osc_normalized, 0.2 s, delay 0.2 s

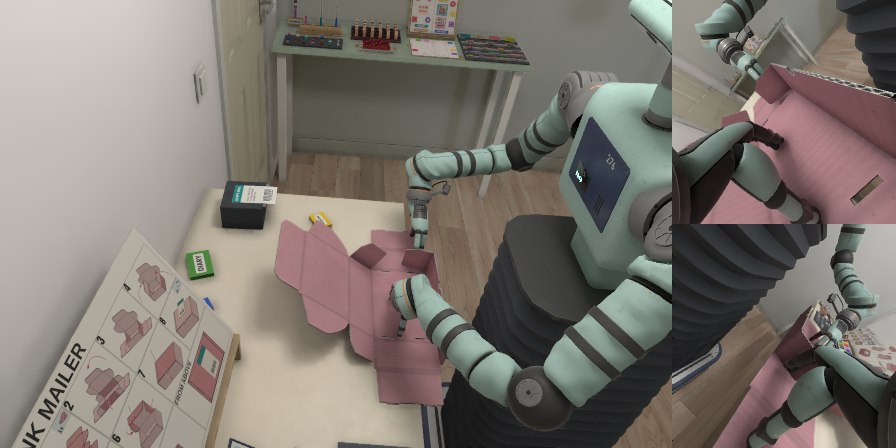R 328 -206 29, 10 5 -99, -1 100 5, 81, tips 13 -10 103, 18 87 105, 5 89 105. L 379 15 13, 8 -2 -100, -5 100 -3, 81, tips 13 10 102, 18 -89 104, 4 -89 105. Base. Camera 540 779 907, 0 -77 -64, -100 -4 6

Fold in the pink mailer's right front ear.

[-0.053, 0.141, -0.021, 0.003, 0.137, 0.003, -1.00, 0.000, 0.000, 0.000, 0.000, 0.000, 0.000, 0.000, 0.000, 0.000, 0.000, 0.000, 0.000, 0.000, 0.000, 0.000, -0.77, 0.000, 0.000, 0.000, 0.000, 0.000, 0.000, 0.000, 0.000, 0.000, 0.000, 0.000, 0.000]
